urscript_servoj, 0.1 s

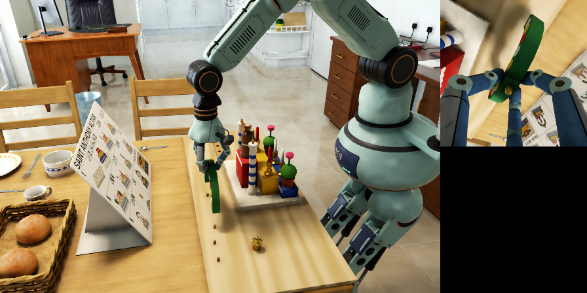R joints -10 37 90 -2 46 12, 530 97 161, -1 0 -100, 100 -1 -1, 19, tips 0 -22 146, 13 9 144, -11 9 145. Torso joints 284. Base. Camera 636 922 663, -15 -87 -47, -98 18 -2
servoj([-0.1764, 0.6392, 1.5696, -0.0297, 0.8115, 0.2102])
rq_move(221)
set_thumb([0.000, -0.022, 0.146])
set_index([0.013, 0.009, 0.144])
set_middle([-0.011, 0.009, 0.145])
set_torso([0.284])
set_base([0.000, 0.000, 0.0000])

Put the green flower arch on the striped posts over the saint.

servoj([-0.1555, 0.5310, 1.6166, -0.0198, 0.8845, 0.1817])
rq_move(248)
set_thumb([0.000, -0.014, 0.143])
set_index([0.013, 0.005, 0.143])
set_middle([-0.010, 0.001, 0.143])
